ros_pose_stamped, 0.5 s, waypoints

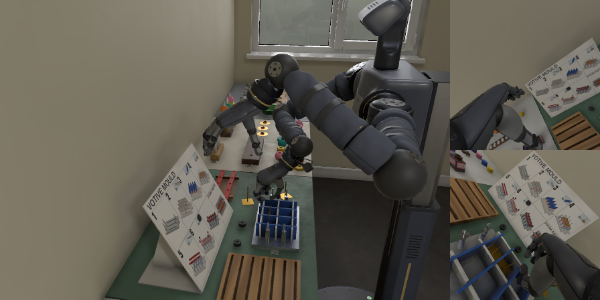R 383 83 97, 7 1 -100, 92 39 7, 5, tips 17 32 106, 18 62 108, 6 43 74, -10 41 65, -21 39 59. L 449 400 426, 0 0 -100, -100 0 0, 96, tips 15 12 123, 21 -106 124, 4 -106 125, -13 -107 122, -28 -104 102. Base. Camera 319 1250 813, 16 -90 -41, -98 -17 -1
right_pose: {position: {x: 0.3830, y: 0.0826, z: 0.0968}, orientation: {x: 0.552, y: 0.833, z: 0.024, w: 0.029}}
right_gripper: {position: 0.0052}
right_thumb: {thumb_x: 0.0174, thumb_y: 0.0323, thumb_z: 0.1065}
right_index: {index_x: 0.0182, index_y: 0.0621, index_z: 0.1082}
right_middle: {middle_x: 0.0059, middle_y: 0.0429, middle_z: 0.0740}
right_ring: {ring_x: -0.0102, ring_y: 0.0407, ring_z: 0.0654}
right_little: {little_x: -0.0212, little_y: 0.0386, little_z: 0.0593}
left_pose: {position: {x: 0.4493, y: 0.4002, z: 0.4263}, orientation: {x: 0.707, y: -0.707, z: 0.001, w: 0.001}}
left_gripper: {position: 0.0960}
left_thumb: {thumb_x: 0.0151, thumb_y: 0.0120, thumb_z: 0.1231}
left_index: {index_x: 0.0211, index_y: -0.1057, index_z: 0.1242}
left_middle: {middle_x: 0.0040, middle_y: -0.1062, middle_z: 0.1253}
left_ring: {ring_x: -0.0125, ring_y: -0.1069, ring_z: 0.1215}
left_little: {little_x: -0.0281, little_y: -0.1044, little_z: 0.1022}
base: {forward: 0.0000, left: 0.0000, turn_left: 0.000}

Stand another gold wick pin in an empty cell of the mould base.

right_pose: {position: {x: 0.4649, y: -0.0445, z: 0.0889}, orientation: {x: 0.285, y: 0.959, z: -0.002, w: 0.003}}
right_thumb: {thumb_x: 0.0174, thumb_y: 0.0318, thumb_z: 0.1063}
right_index: {index_x: 0.0181, index_y: 0.0619, index_z: 0.1081}
right_middle: {middle_x: 0.0058, middle_y: 0.0432, middle_z: 0.0739}
right_ring: {ring_x: -0.0103, ring_y: 0.0407, ring_z: 0.0652}
right_little: {little_x: -0.0205, little_y: 0.0387, little_z: 0.0591}
left_pose: {position: {x: 0.4496, y: 0.3995, z: 0.4264}, orientation: {x: 0.707, y: -0.707, z: 0.000, w: 0.000}}
